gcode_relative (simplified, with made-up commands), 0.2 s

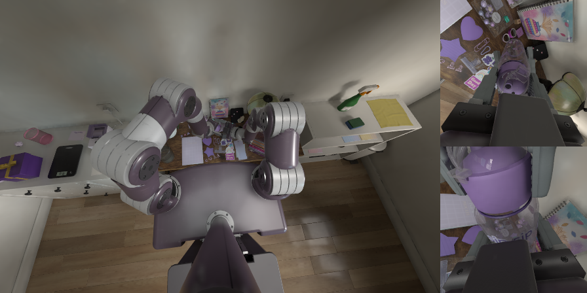R 466 -34 923, 57 76 -30, 75 -33 58, 71. L 414 -21 1000, 49 -28 -83, 59 -60 55, 56. Camera -1 -7 1736, 37 -4 -93, -11 -99 0

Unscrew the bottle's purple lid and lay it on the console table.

T1 G91 G1 X0.0 Y0.0 Z0.0 A0.0 B0.0 C0.0 S60.8
T2 G91 G1 X-0.8 Y0.3 Z1.1 A-10.1 B8.2 C18.0 S46.0
